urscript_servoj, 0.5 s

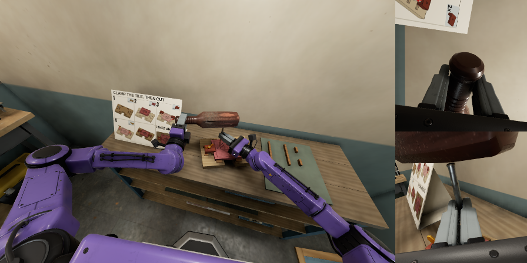R joints 31 44 129 102 -26 -11 82, 581 -48 148, 60 80 2, 80 -60 1, 7. L joints 76 52 85 132 -48 97 156, 550 135 256, 100 -1 1, -1 -2 100, 35. Torso joints 794. Base. Camera 129 14 649, 67 9 -73, 14 -99 0
servoj([0.5354, 0.7713, 2.2512, 1.7860, -0.4498, -0.1915, 1.4248]) # right
rq_move(235) # right
servoj([1.3323, 0.9162, 1.4760, 2.3093, -0.8452, 1.6900, 2.7239]) # left
rq_move(161) # left
set_torso([0.794])
set_base([0.000, 0.000, 0.0000])

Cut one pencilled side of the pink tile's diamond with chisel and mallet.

servoj([0.5374, 0.7636, 2.2508, 1.7793, -0.4661, -0.1923, 1.4419]) # right
rq_move(254) # right
servoj([1.3414, 0.9240, 1.4683, 2.3110, -0.8285, 1.6695, 2.7122]) # left
rq_move(255) # left
set_base([0.000, 0.000, 0.0002])
